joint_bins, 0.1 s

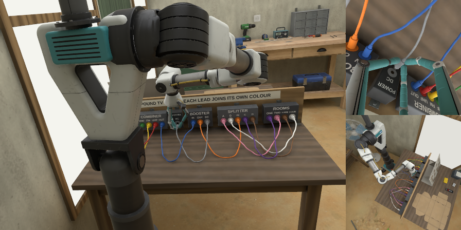R joints 65 26 -94 102 51 -74 -26, 577 10 64, 24 9 -97, -31 95 1, 9, tips 0 -15 199, 7 6 198, -7 5 198. Torso joints 486. Base. Camera -497 -338 616, 87 29 -40, 27 -96 -11

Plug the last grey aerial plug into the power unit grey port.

128 127 128 126 129 128 127 0 128 128 128 128 128 128 128 128 128 128 128 128 128
